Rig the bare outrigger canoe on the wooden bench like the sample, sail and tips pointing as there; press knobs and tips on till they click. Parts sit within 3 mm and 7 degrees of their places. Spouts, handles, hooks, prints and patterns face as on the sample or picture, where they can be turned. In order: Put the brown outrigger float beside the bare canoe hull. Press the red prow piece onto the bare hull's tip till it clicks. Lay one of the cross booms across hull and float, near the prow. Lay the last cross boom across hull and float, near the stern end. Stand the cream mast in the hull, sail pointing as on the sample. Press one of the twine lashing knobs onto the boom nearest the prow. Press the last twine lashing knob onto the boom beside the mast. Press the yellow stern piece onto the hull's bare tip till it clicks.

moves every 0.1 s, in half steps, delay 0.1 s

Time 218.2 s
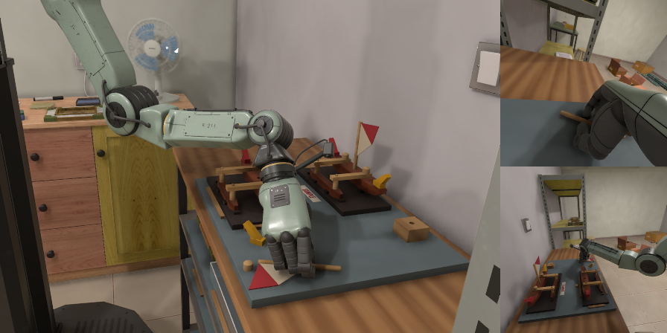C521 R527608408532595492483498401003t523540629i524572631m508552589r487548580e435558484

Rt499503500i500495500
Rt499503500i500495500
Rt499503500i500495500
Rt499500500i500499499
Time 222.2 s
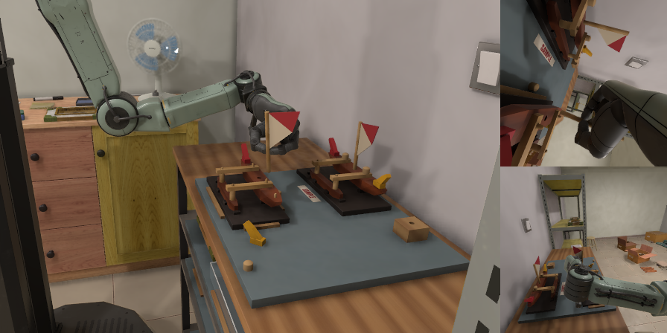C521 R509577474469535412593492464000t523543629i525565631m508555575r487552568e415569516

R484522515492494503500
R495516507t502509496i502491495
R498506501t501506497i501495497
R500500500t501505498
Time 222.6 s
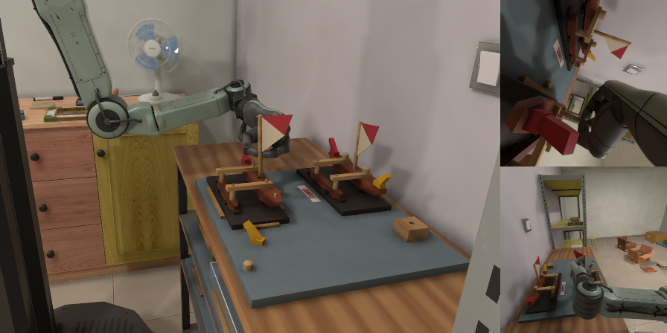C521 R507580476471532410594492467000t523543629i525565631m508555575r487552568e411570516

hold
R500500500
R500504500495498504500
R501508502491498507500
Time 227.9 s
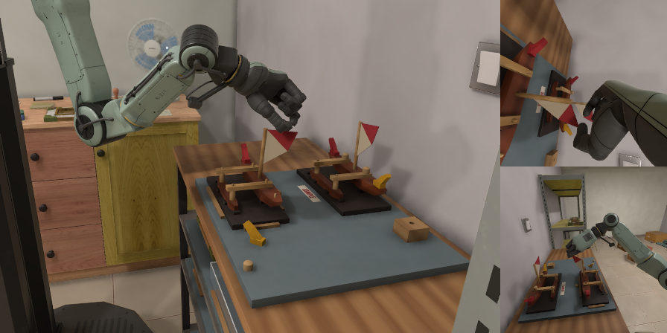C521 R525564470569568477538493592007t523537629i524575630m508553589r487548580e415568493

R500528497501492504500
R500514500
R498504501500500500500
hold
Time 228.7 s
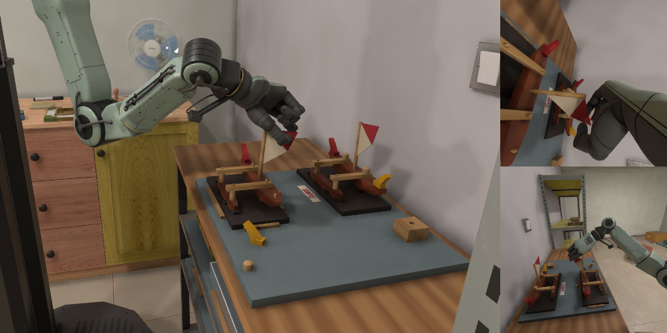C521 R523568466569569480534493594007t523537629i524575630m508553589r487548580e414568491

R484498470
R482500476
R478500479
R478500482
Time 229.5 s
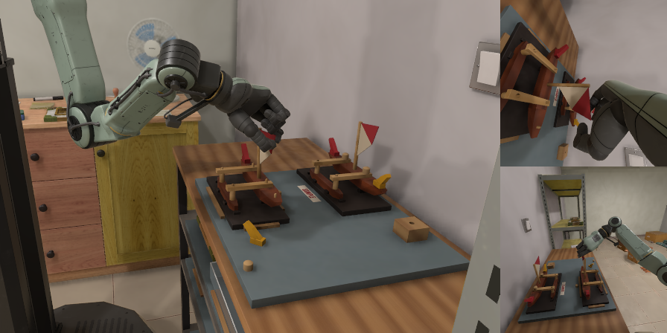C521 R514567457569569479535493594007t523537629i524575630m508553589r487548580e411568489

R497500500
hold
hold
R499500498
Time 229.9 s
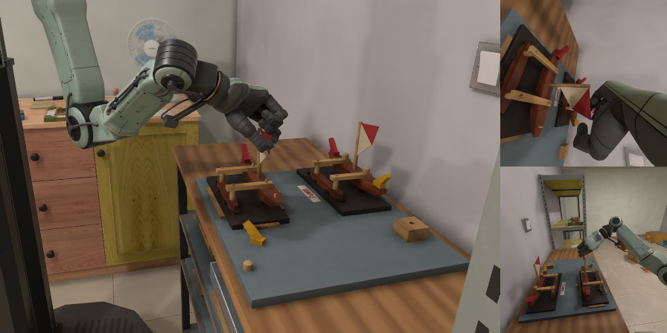C521 R514568457569569479535493594007t523537629i524575630m508553589r487548580e411568489

R496500498
hold
R500500500
R507500502
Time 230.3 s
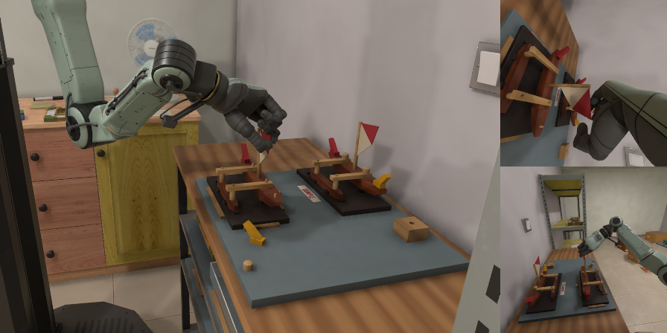C521 R514568457569569479535493594007t523537629i524575630m508553589r487548580e411568489

R515498503t500498500i500502500
R523488497500502500500t500495500i499505500
R527480492501506502500
R518484494
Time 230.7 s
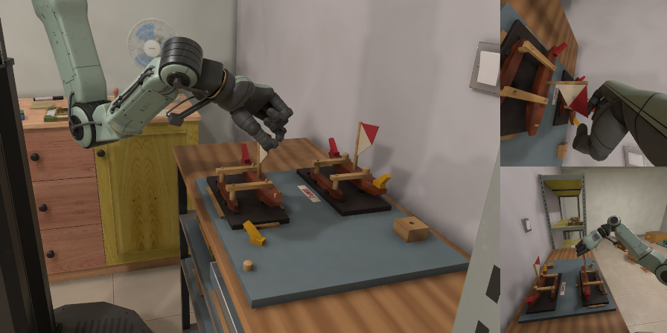C521 R518565456568570478537493593013t522534629i523579631m508553589r487548580e414567487

R506494498
hold
hold
Rt500499501i500502502
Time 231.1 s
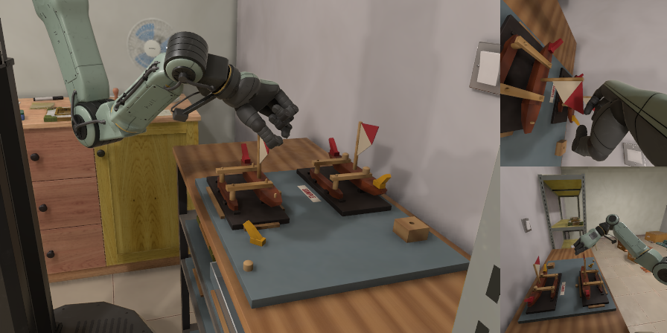C521 R519565456568570478537493593015t523533629i523580631m508553589r487548580e415567486

Rt500492510i498510512
Rt501479519i497527519
Rt500467518i497536515
Rt498466509i499530505
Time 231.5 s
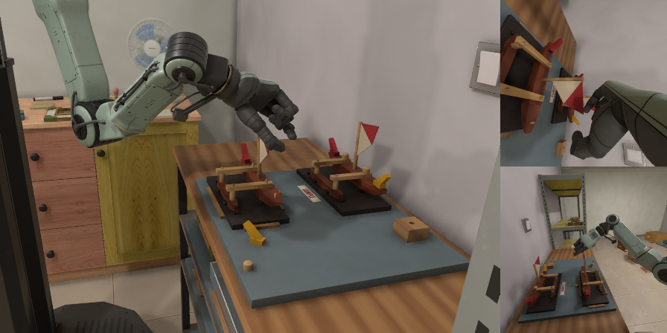C521 R519565456568570478537493593049t523512647i520607650m508553589r487548580e415567486

Rt498476501i500515500
Rt497489499i500507499
Rt498494499i500504499
hold
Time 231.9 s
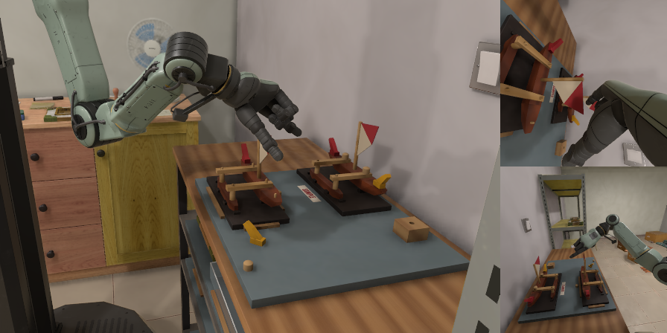C521 R519565456568570478537493593081t520489648i519624649m508553589r487548580e415567486

Rt500503500i500499500
R504496502500502500500t500507501i500496501
R508492504500506500500t500510501i500494501
R515488506500512503500t500511501i500494500
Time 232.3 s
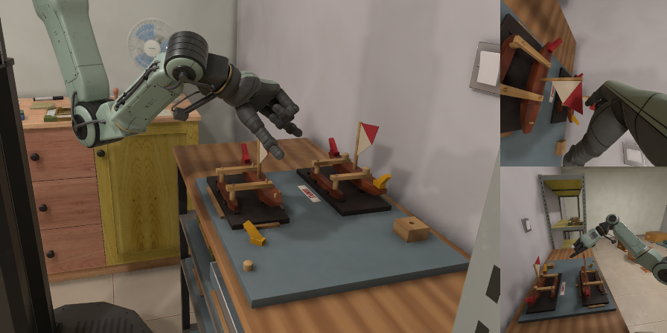C521 R520564456568570477539493592071t520494649i520616651m508553589r487548580e415567487

R520484510500516503500t500511500i500494499
R527478515502524503500t500511500
R530474519504532505500t500511500
R531472524504534505500t500511500i500498499
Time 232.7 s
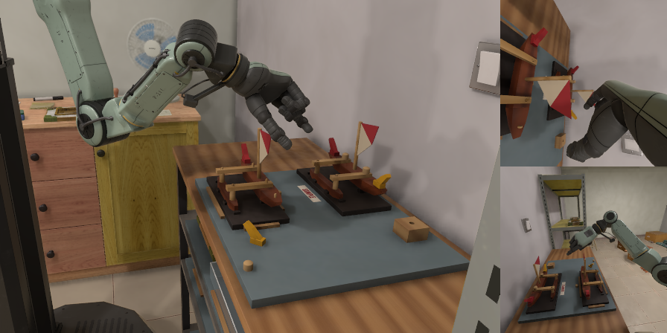C521 R525559459560573466555493583054t520508649i520609650m508553590r487548580e418566489

R530474525504536505500t500511500i500494500
R527478525502536503500t500510500i500490500
R523482526504536502500t500509500i500490500
R519484528505536503500t500508500i500490500
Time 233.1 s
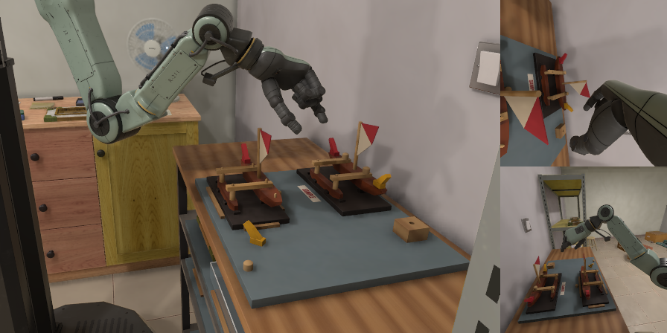C521 R531555464546576454576493564037t520520649i520600650m508553590r487548580e423566494

R516488530505536503500t500508500i500490500
R512494531504536502500t500509500i500489500
R507500532504536502500t500507500i500489500
R502508529507536502500t500503500i500494500
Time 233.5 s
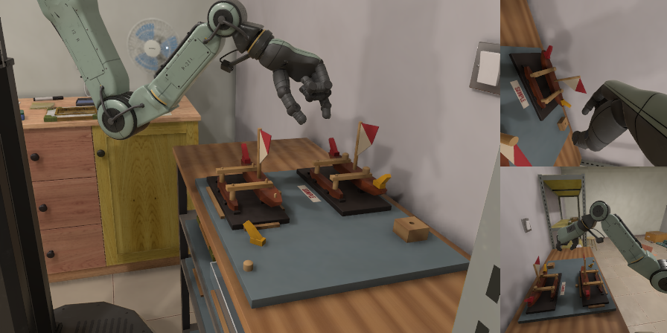C521 R533553470530579446591493540020t519530649i520587650m508553589r487548580e427565500

R500516523507536502500t500502500i500494500
R499520518506536501500t500502499i500496499
R497522515506536501500t500509498i501489498m500500497r500500498
R497524512506536501500t500501499i500497499m500499500r499500500
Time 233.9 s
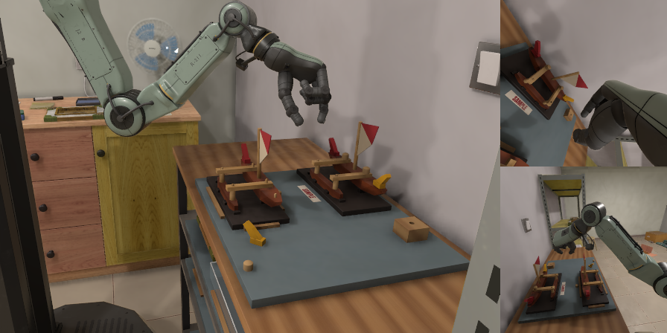C521 R532558474513582444599492513013t520534648i520580650m508553589r487549579e428565505

R497526510506536501500t500506499i501493499m500500499r500500498
R497526510506536501500t500496501i500503501m500500502r500500501
R496524508507536499500
R495524507506536498500i499504501
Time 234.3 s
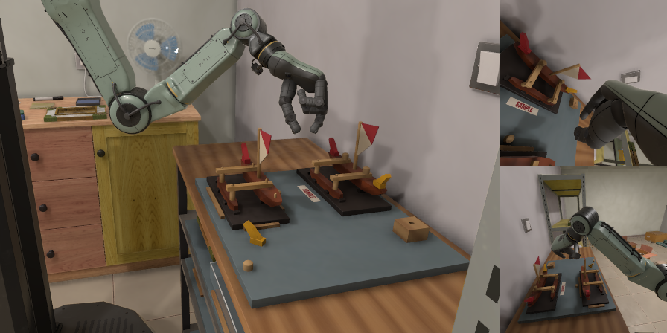C521 R530563476498585447598492484011t520535648i521578650m508552589r487548579e430564509

R495524507506536498500
R495526507506536498500
R497526505506536498500
R495526504506536498500
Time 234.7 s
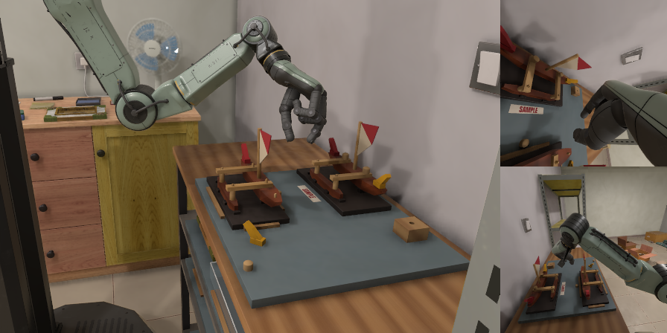C521 R529569478485587453590492457014t519533649i520579650m508553590r487548579e433562511

R495526504506536498500
R492528503505536496500
R492528503505536496500
R492530503505536496500
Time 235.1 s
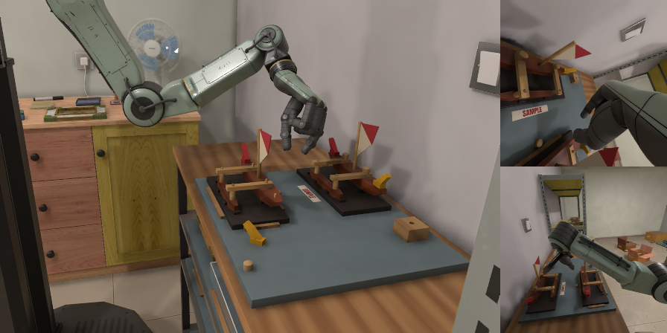C521 R527576479476590463574492433014t519533649i520579650m508553590r487548579e437560513

R492532503505534496500
R491532505503534495500
R491532505503536495500
R489536506503536495500
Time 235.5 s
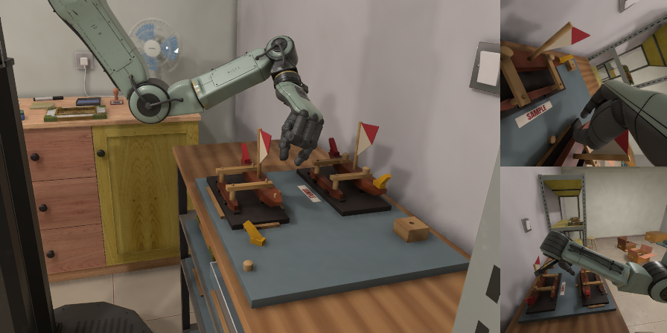C521 R525583480471592473553492415014t519533649i520579650m508553590r487548579e441559513

R488538504503536495500
R488540504503534495500
R488540504502530496500
R490538503500522497500
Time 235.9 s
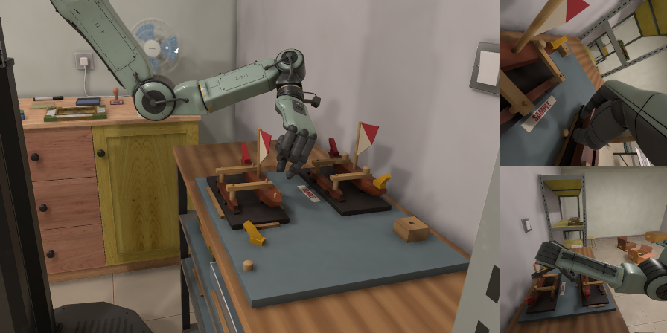C521 R522592482468593483529492405014t519533649i520579650m508553590r487548579e443557514

R491532502500514497500
R494522502500508497500
hold
hold
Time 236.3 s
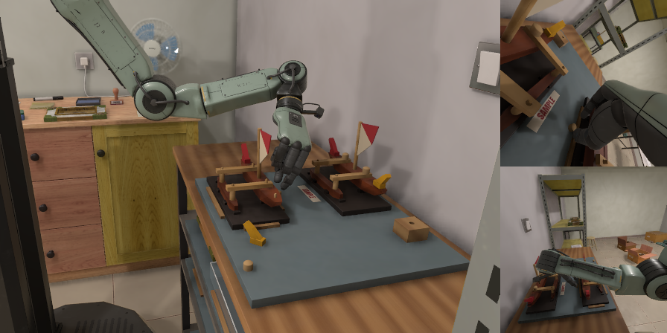C521 R520597482469594485522492403014t519533649i520579650m508553590r487548579e443557514

R500500500
R499510498
R496518498
R493522498
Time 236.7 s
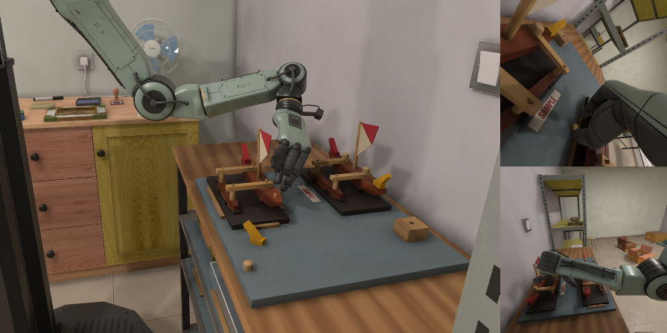C521 R520599482469594485522492403014t519533649i520579650m508553590r487548579e442557513

R494522499
R496516498
R499510498t500502500i500498500
R500508500t500505500i501495500
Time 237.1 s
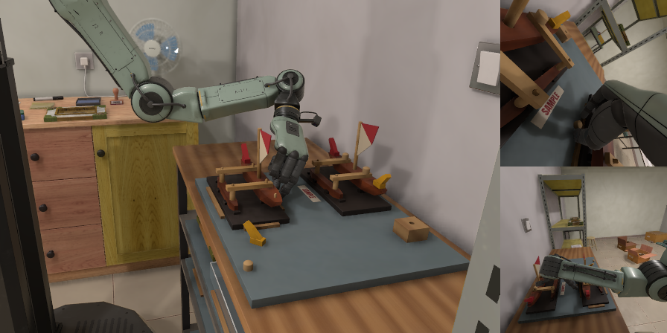C521 R519603482469594485522492403014t519533648i520579650m508553590r487548579e441558513

R498506501
Rt501505500i501495500
R499506498t501505500i500495500
Rt501505500i500495500
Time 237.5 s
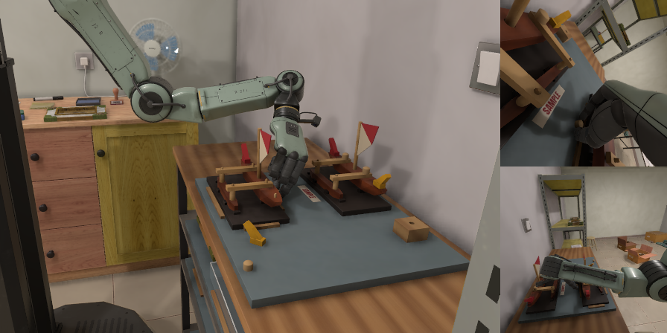C521 R519603482469594485522492403007t518537649i521573650m508553590r487548579e441558513

R499504498t501505500i500495500
R499502498t502506500i501494500
Rt502504499i501496499m500500499
Rt502508497i501493497m500500497r500500497
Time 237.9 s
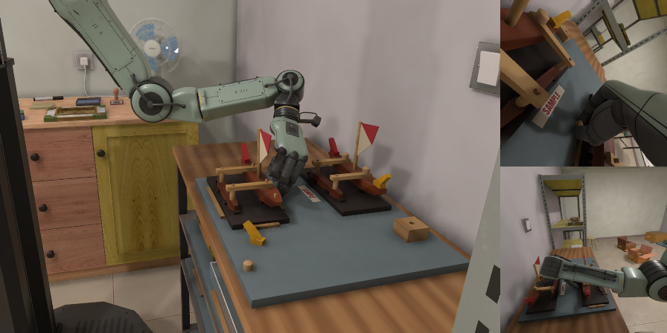C521 R519603482469594485522492403003t518539649i522570651m508553590r487548579e441558513

Rt502511496i501490496m500499496r500500496
Rm500500496
Rt502511497i502490497m500500496r500500497
R500498500m500500496r500500497
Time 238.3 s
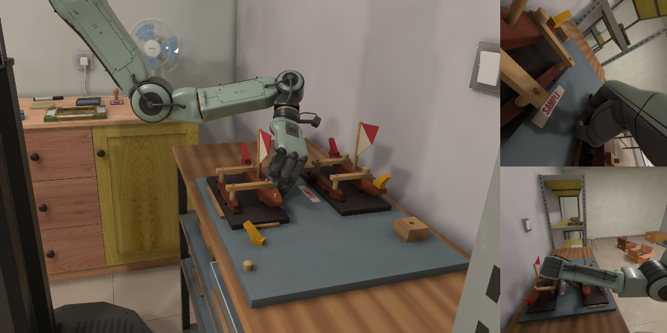C521 R519603482469594485522492403002t518540648i521569650m508553585r487549575e441558513

R501484504500498500500m500500496r500500497
R501468512500494500500t502509498i501492497m500500496r500501497
R503462530500486500500t501506499i500495498m500500496r500501497
R501466547500480500500t501505499i500496499m500501497
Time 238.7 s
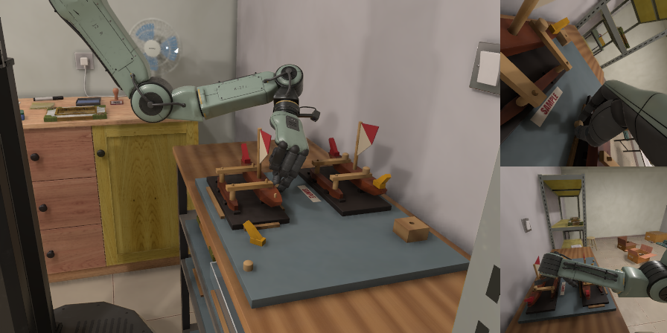C521 R520597485470594483527492404003t518539649i522569650m508553580r487549571e440559515

R499466557500472500500m500501500r500501499
R492466555500466500500i501495499m500500501
R479462542500464500500t501507499i501493498
R466460524501464502500t501508498i501492497m500500499r500501499
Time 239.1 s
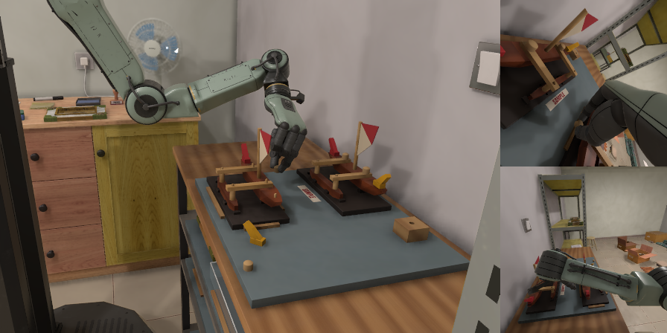C521 R518589496475594476550491414003t518539649i522570650m508553579r486550570e433562518

R456460502501464502500t501509498i501491497m500501498r500501498
R452466484500466500500t502510497i502491497m500501497
R453476473500472500500t502511497i502490497
R459486471500478500500r500500499
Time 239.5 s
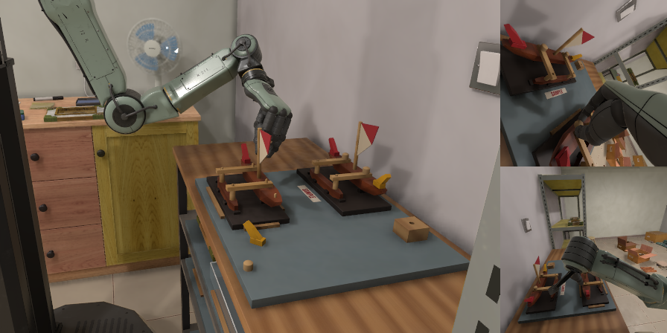C521 R508582494482594471570491429003t518540649i522569650m508554577r486551568e419568515

R472502477500486500500m500500499
R483516485498494501500
R493514495498498501500
Rt501507498i500493498
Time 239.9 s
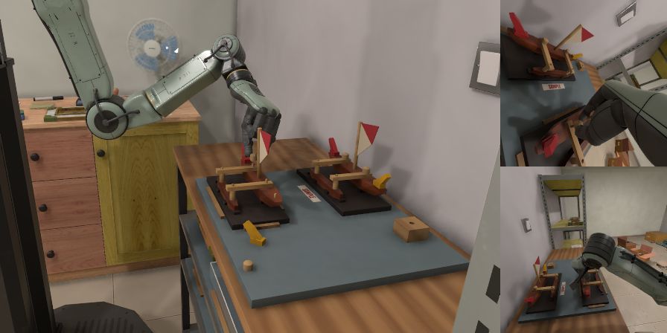C521 R504583490484594469575491434003t518540649i522569650m508554576r486551568e412570513

Rt501504499i500495499m500500501r500500501
Rm500499503r500499502
Rr500499503
R500504500m500499503
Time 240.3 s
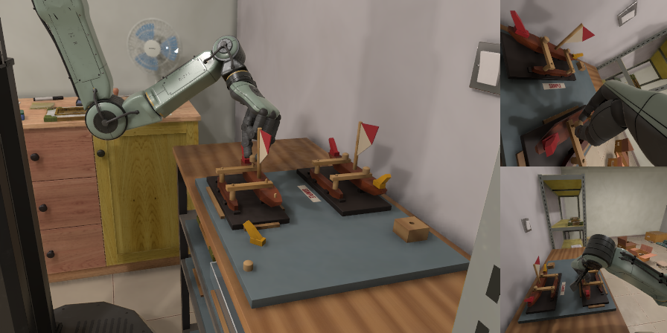C521 R504583490484594469575491434003t518539649i521570651m508553578r487550570e412570513

R502508499498500501500
R502508499
R500508500
R500510500
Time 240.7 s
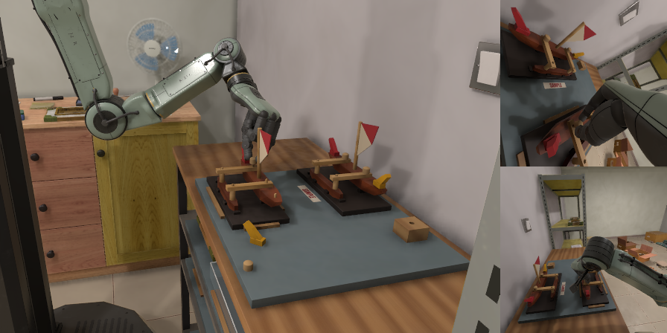C521 R504585490483594469575491434003t518539649i521570651m508553580r487550571e412570513

R500510500
R500508500
R500508500
hold
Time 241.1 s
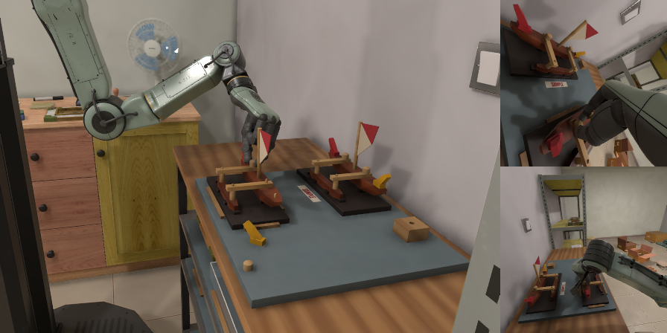C521 R504587490484594469575491434003t518539649i521570651m508553580r487550571e411570513

Rt501507499i501494498
Rt501507498i501493497
Rt501509498i501492497m500501498r500501499
Rt501507498i501494498
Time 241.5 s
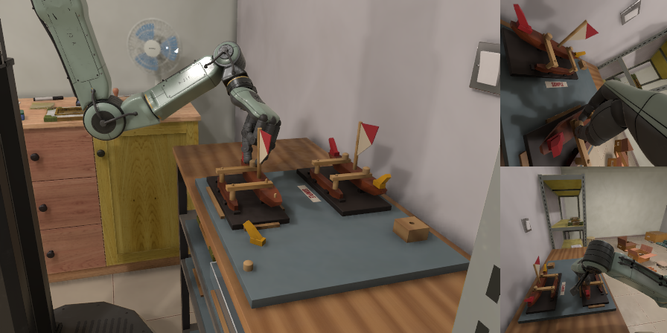C521 R504587490484594469575491434003t518539649i522569650m508553580r486550571e411571513

Rt500502500i500498500m500500499r500500499
R499504498t501499500i500501500m500499501r500499501
hold
Rt501499500i500501500
